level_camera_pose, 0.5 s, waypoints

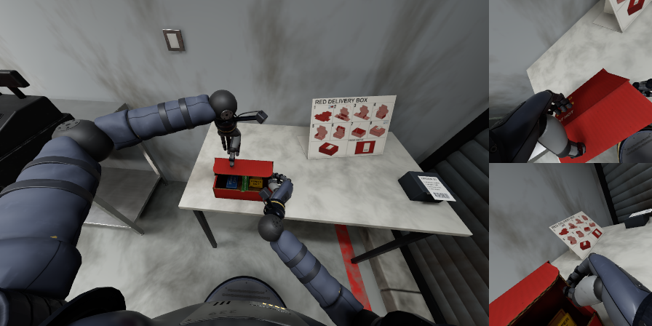R 110 513 381, -28 38 88, 91 -17 37, 0, tips 15 38 124, 17 53 125, 4 51 125, -13 49 121, -28 49 109. L -38 435 408, -5 93 -36, -11 -37 -92, 72, tips 15 -3 124, 21 -91 126, 4 -90 125, -13 -91 122, -28 -92 108. Base. Camera 645, 0 75 66, 100 0 0
R527628345472538588591483537000t500500500i500500500m500500500r500500500l500500500 L490609352495593464489463408072t500500500i500500500m500500500r500500500l500500500 B500500500

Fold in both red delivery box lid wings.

R528629345471539588591483537000t499505498i501495499r500499500l500501500 L492612352496593464489463408073t500501500
